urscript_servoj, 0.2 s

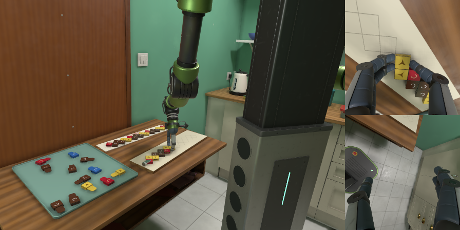R joints -8 -56 141 19 -85 30, 203 -179 244, 56 0 -83, 72 -49 48, 126, tips 0 -75 146, 12 74 147, -12 74 147. L joints -9 12 58 1 -110 2, 425 160 33, 0 0 -100, -99 13 0, 28, tips 0 23 145, 12 -23 147, -12 -22 147. Torso joints 827. Base. Camera -613 505 570, 90 -30 -31, -30 -95 5
servoj([-0.1403, -0.9760, 2.4675, 0.3290, -1.4863, 0.5278]) # right
rq_move(0) # right
set_thumb([0.000, -0.075, 0.146]) # right
set_index([0.012, 0.074, 0.147]) # right
set_middle([-0.012, 0.074, 0.147]) # right
servoj([-0.1652, 0.2019, 1.0170, 0.0224, -1.9158, 0.0303]) # left
rq_move(198) # left
set_thumb([0.000, 0.023, 0.145]) # left
set_index([0.012, -0.023, 0.147]) # left
set_middle([-0.012, -0.022, 0.147]) # left
set_torso([0.827])
set_base([0.000, 0.000, 0.0000])

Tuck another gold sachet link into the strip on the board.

servoj([-0.1412, -0.9759, 2.4676, 0.3289, -1.4863, 0.5289]) # right
servoj([-0.1650, 0.2031, 1.0143, 0.0222, -1.9150, 0.0311]) # left
rq_move(227) # left
set_thumb([0.000, 0.022, 0.145]) # left
set_index([0.012, -0.022, 0.147]) # left
set_middle([-0.012, -0.021, 0.147]) # left
set_base([0.000, 0.000, -0.0001])
